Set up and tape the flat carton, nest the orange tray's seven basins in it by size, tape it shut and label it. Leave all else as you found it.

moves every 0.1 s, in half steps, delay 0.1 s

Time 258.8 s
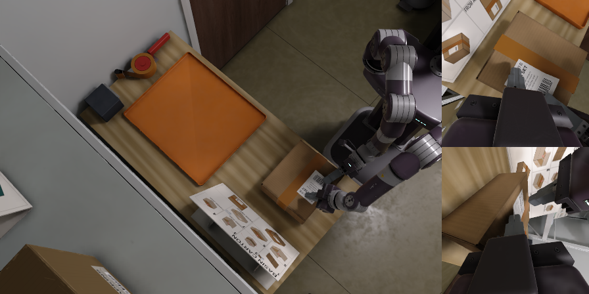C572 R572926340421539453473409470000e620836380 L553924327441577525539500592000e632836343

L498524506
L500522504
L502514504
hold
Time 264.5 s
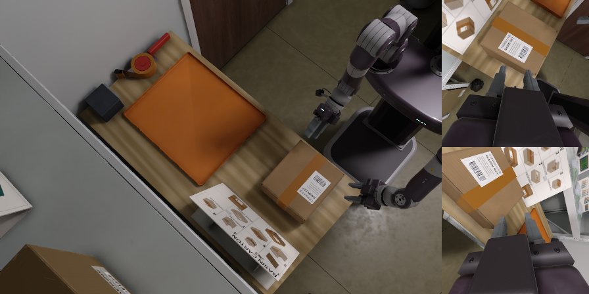C572 R556900379444557440439423484040e596799421 L588900325441577525539500592040e656806345

L502498502
hold
hold
hold
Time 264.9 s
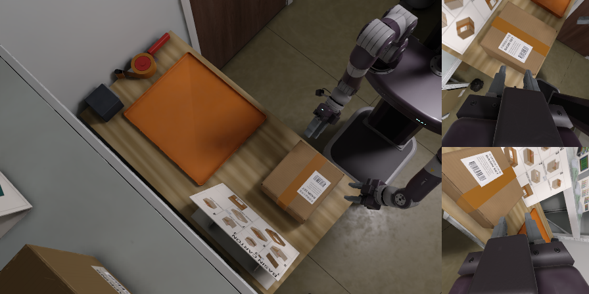C572 R556900379444557440439423484040e596799421 L588900325441577525539500592040e656806345

hold
hold
hold
hold
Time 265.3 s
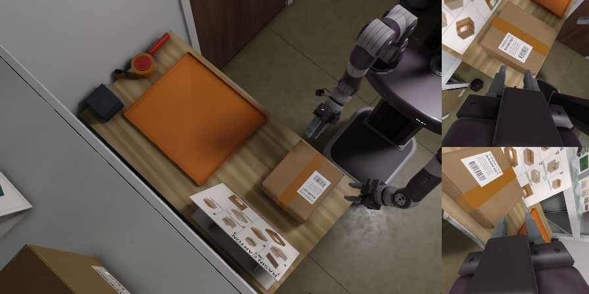C572 R556900379444557440439423484040e596799421 L588900325441577525539500592040e656806345

done
